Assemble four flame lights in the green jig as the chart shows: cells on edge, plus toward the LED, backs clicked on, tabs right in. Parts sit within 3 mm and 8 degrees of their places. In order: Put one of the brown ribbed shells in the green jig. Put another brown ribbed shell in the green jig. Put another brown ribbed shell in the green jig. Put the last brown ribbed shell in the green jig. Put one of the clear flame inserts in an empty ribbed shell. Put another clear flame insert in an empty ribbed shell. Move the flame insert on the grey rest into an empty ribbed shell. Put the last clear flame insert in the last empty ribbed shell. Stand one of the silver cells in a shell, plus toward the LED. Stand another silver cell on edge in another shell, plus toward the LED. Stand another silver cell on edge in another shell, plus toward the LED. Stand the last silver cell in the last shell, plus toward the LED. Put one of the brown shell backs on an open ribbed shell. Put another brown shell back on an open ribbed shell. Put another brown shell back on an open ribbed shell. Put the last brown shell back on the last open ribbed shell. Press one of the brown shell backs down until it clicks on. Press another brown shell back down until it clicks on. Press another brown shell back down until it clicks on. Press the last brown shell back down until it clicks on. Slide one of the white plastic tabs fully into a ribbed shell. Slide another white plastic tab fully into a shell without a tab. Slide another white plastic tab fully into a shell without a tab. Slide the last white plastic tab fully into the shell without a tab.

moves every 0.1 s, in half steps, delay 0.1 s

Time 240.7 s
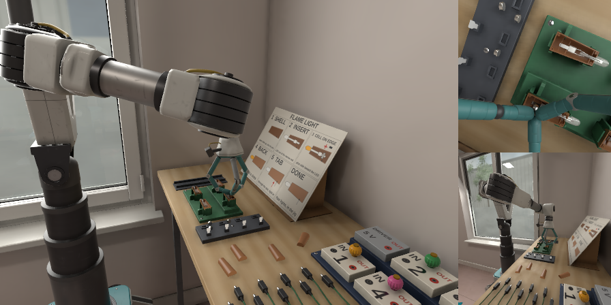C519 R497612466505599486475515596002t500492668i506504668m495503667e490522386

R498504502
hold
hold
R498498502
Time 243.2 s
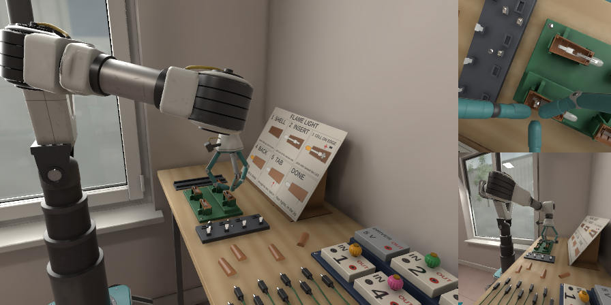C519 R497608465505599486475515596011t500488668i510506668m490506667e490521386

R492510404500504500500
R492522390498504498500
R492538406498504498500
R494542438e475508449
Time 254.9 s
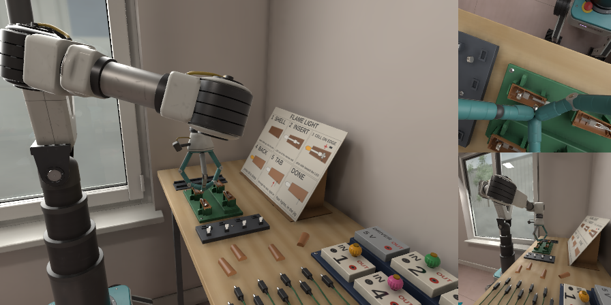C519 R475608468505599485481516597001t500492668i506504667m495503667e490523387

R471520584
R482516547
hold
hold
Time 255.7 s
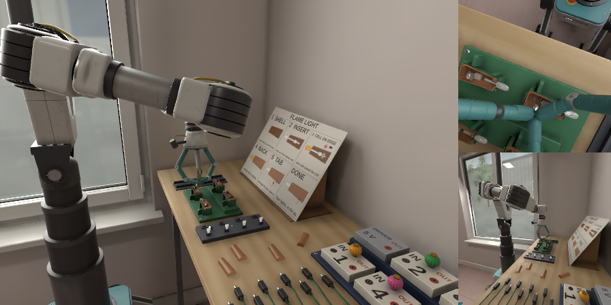C519 R470611482505599485480515597001t500492668i506504667m495503667e491528405

R498520500498486500500
R500528500498484502500
R500524500
R500514500
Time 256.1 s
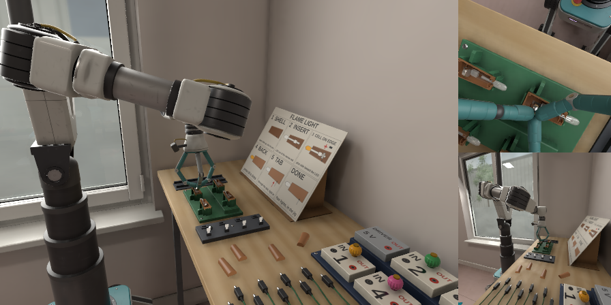C519 R470615482506599485473516595001t500492668i506504667m495503667e491529406

R498508500
hold
R496502502
hold
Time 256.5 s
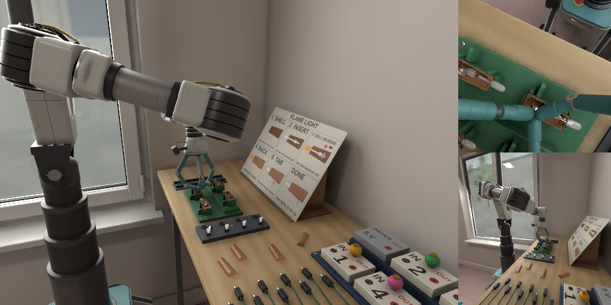C519 R470617482506599485472516595001t500492668i506504667m495503667e491530406

hold
hold
Ri499498500m501500500
Rt500501500i500499500
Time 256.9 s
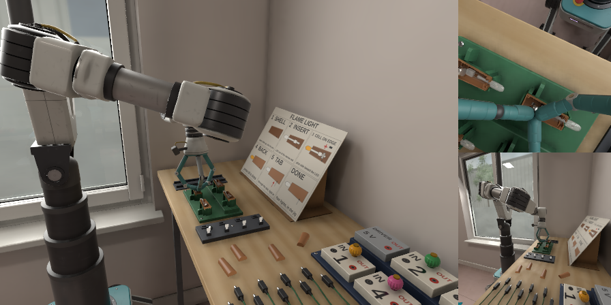C519 R470617482506599485472516595001t500492668i506504667m495503667e491531406

Rt500499500i501500500m499500500
Ri501501500
Rt500498500i502501500m498501500
Rt500496500i503502500m495503500
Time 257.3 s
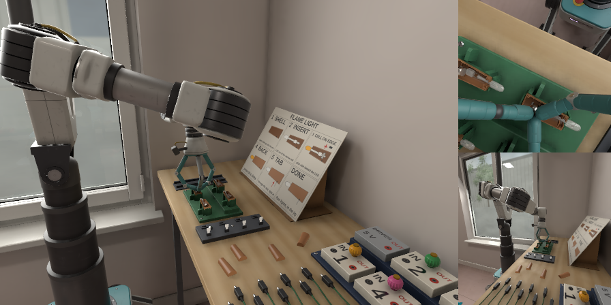C519 R470617482506599485472516595003t500491668i507505668m494503667e491531406

Rm496503500
hold
hold
R498484500
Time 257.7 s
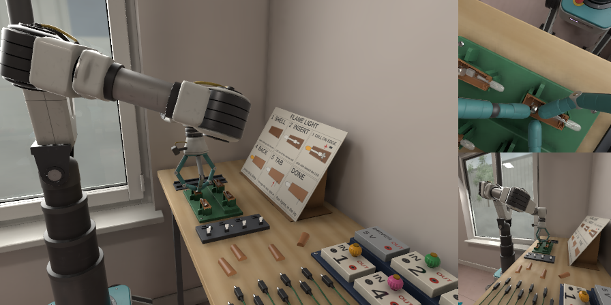C519 R470617482506599485472516595011t500488668i510506668m490506668e491531406

R498466500
R498464502
hold
R498490502
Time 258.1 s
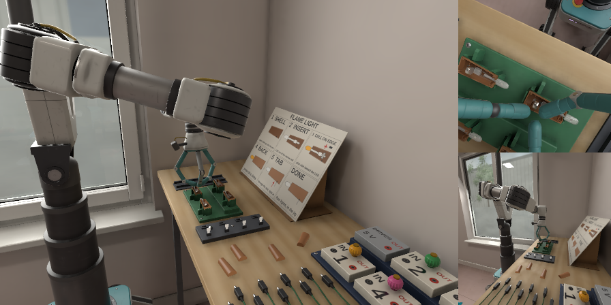C519 R470612482506599485472516595011t500488668i510506668m490506668e491529406

hold
hold
R505498477500496500500
R512498450500494500500
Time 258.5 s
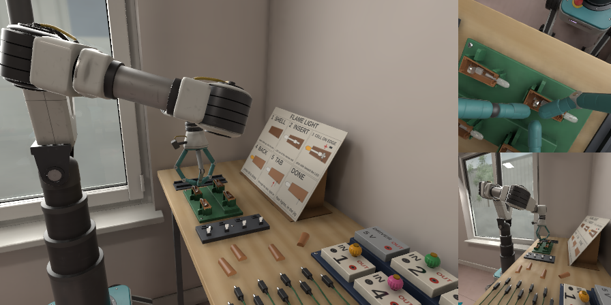C519 R470612482506599485472516595011t500488668i510506668m490506668e491528406

R523498410500490498500e495480400
R529498383502488498500
R537498364500486498500
R538500358500486500500
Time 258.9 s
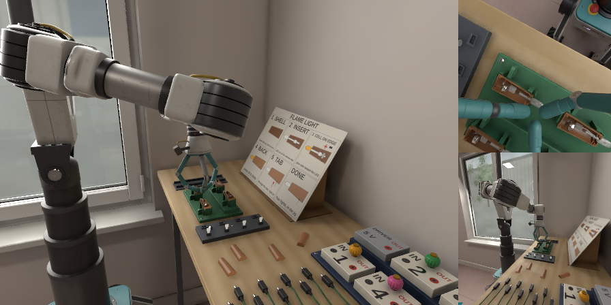C519 R475612466507599486467516593011t500488668i510506668m490506668e491526392

R538504360500486500500
R533512369500488500500
R527518394500490498500
R518520423498492498500e458490425
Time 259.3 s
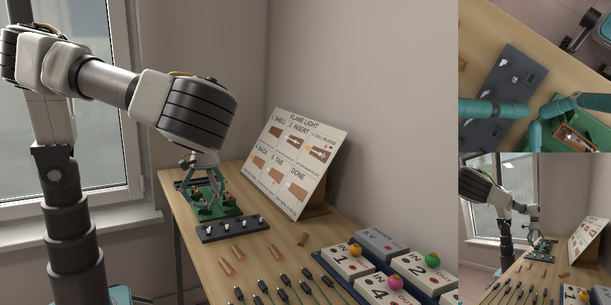C519 R482613442508599487459515590011t500488668i510506668m490506668e482522365

R511514458e476490459
hold
R500500498500500500500
R498498502500500500500
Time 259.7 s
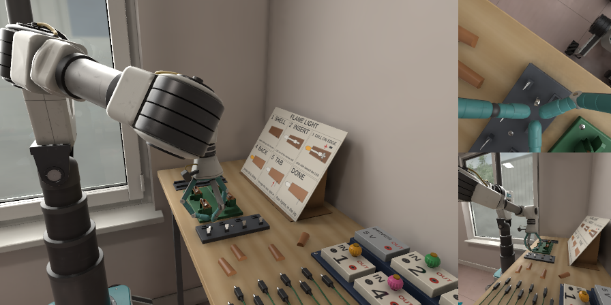C519 R484616435509599487457516589011t500488668i510506668m490506668e477520356

hold
R498502500
R496518501500496500500
R496534501500494500500
R496530502
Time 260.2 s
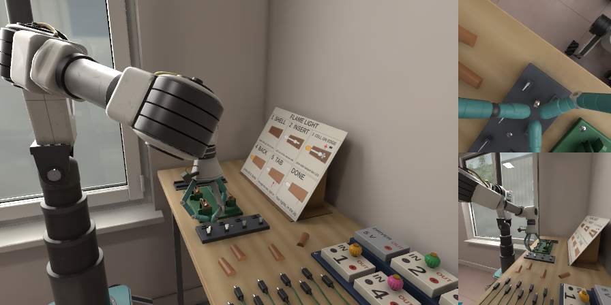C519 R484618435509599487456515588011t500488668i510506668m490506668e477521356

hold
hold
hold
R498498500t500503500i498498500m502498500
Rt500506500i496497500m504497500
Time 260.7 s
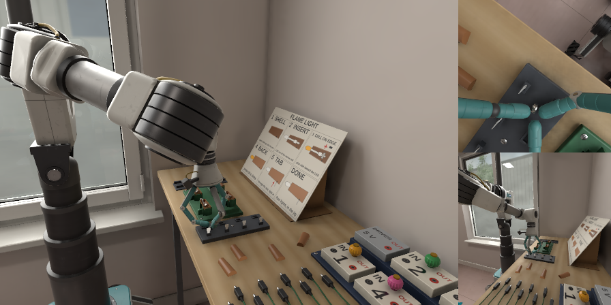C519 R484621435509599487454515588011t500488668i510506668m490506668e477523357

Ri496497500m504497500
Rt500506500i495497500m505498500
Rt500501499i499499499m501500500
Rt500501498m500500499
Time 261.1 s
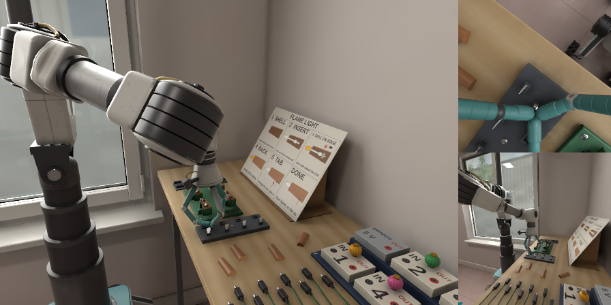C519 R484621435509599487454515588001t500493669i506505669m495503668e477523357

hold
hold
R496494502
R497476506
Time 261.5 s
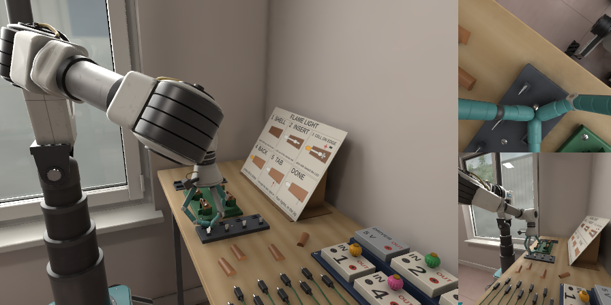C519 R484621435509599487454515588002t500493667i506505668m494503667e477523357

R498452518500502500500
R502434548500506500500
R504428580500512500500
R509446614500516500500e556488604
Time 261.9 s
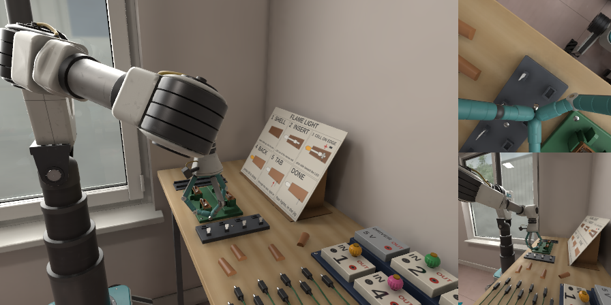C519 R484613439509599488456515589002t500493667i506505668m494503667e479521359

R510468636500520500500e559498629
R509488648500522500500e553508644
R510494652500522500500e541514646
R509496648500520500500e528514640
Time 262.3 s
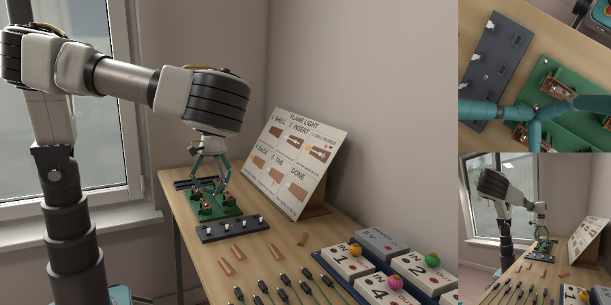C519 R486608462507599486467515593002t500493667i506505667m494503667e489520380

R508498638500520498500e517512629
R507498612502516498500
R505498584502512498500
R502498548
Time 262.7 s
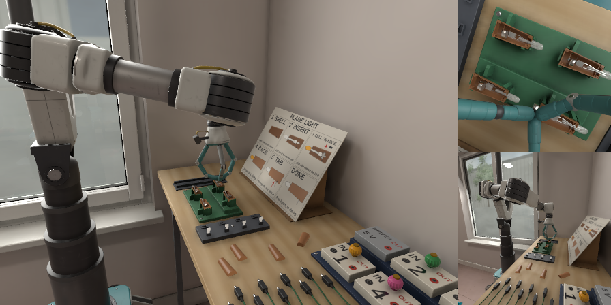C519 R488608485506599485478516596002t500493667i506505667m494503667e493522404

hold
hold
hold
R498512500500496502500
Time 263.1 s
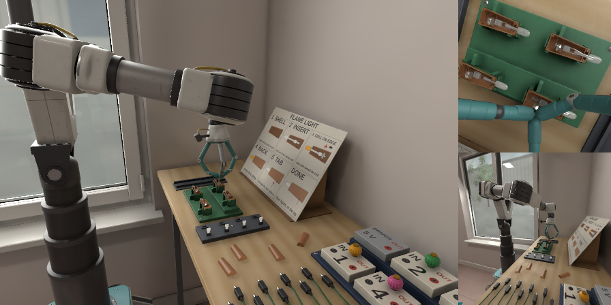C519 R488608489506599485480515597002t500493667i506505667m494503667e493523409

R500524500501492504500
R500526500
R500518500
R498510500500498500500
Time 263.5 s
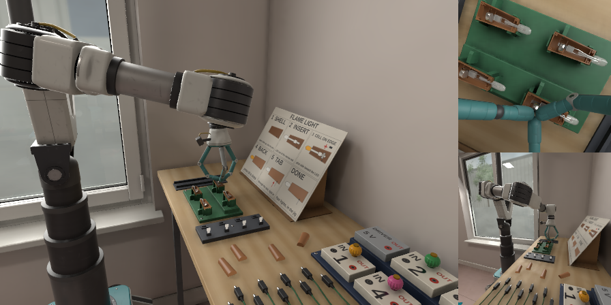C519 R489612489505599486476515596002t500493667i506505667m494503667e492524409

R496506501
R496504502
hold
hold
